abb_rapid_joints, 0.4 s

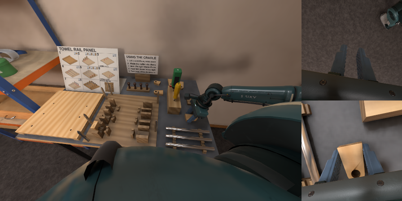R joints 35 86 -64 118 -97 55 -37, 334 -346 23, 9 24 -97, 92 -39 -1, 40. L joints 84 100 -85 128 -90 89 -18, 288 418 166, -1 1 -100, -71 -70 0, 20. Torso joints 361. Base. Head -20 48. Camera 104 -27 527, 63 -23 -74, -34 -94 0
T_ROB_R: MoveAbsJ [35.4,86.0,-64.2,118.1,-97.3,54.5,-37.1], vmax, fine, tool0;
T_ROB_R: g_MoveTo 40.0;
T_ROB_L: MoveAbsJ [83.7,100.3,-84.8,127.7,-89.7,89.3,-17.8], vmax, fine, tool0;
T_ROB_L: g_MoveTo 19.6;
Set_torso [361.1];
Set_base [0.0,0.0,0.0];
Set_head [-20.0,47.9];

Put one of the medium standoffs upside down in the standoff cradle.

T_ROB_R: MoveAbsJ [40.9,89.1,-58.0,122.3,-90.0,64.2,-38.7], vmax, fine, tool0;
T_ROB_R: g_MoveTo 30.0;
Set_base [-0.2,0.2,0.0];
